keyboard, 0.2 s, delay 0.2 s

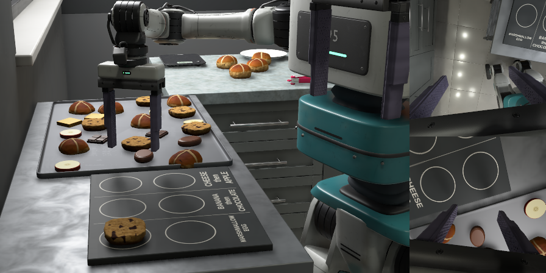R -151 395 1200, -1 100 -3, -96 0 27, 84. L 194 193 779, 0 100 0, -48 0 88, 128. Base. Camera 465, 0 30 95, 100 0 0

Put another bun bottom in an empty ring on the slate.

R> a3 f2 w48 e4
